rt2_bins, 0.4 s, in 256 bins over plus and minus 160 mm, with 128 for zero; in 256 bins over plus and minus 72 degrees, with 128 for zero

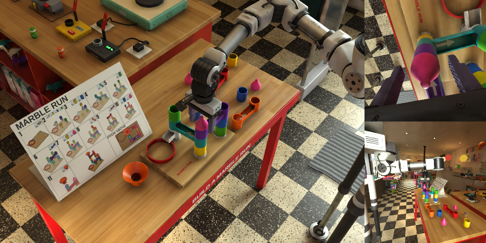R 656 184 185, 0 0 -100, 97 -23 0, 68. Base. Camera 317 968 1145, 31 -59 -74, -89 -46 0

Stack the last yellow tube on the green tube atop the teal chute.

0 132 105 164 128 128 128 97 128 128 128
